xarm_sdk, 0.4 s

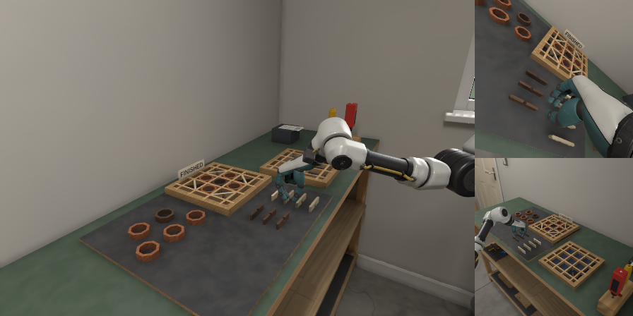R 622 -266 69, -1 0 -100, 78 -62 -1, 12, tips 15 33 125, 23 61 125, 6 61 126, -10 40 66, -21 39 59. Base. Camera 769 443 469, 0 -93 -36, -100 1 -2
arm.set_servo_cartesian([621.5, -266.1, 69.3, -179.6, 0.1, 51.7])
arm.set_gripper_position(109)
arm.move_thumb(14.7, 33.4, 124.5)
arm.move_index(23.5, 60.7, 125.3)
arm.move_middle(6.3, 60.6, 125.6)
arm.move_ring(-9.9, 40.0, 66.1)
arm.move_little(-21.2, 39.3, 59.2)
base.move(0.0, 0.0, 0.0)

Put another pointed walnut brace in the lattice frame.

arm.set_servo_cartesian([646.3, -224.4, 66.3, -180.2, 0.0, 55.3])
arm.move_thumb(14.5, 33.5, 124.5)
arm.move_middle(5.5, 60.0, 125.5)
arm.move_ring(-9.9, 40.0, 65.8)
arm.move_little(-21.3, 39.8, 58.8)
base.move(0.0, 0.2, 0.0)
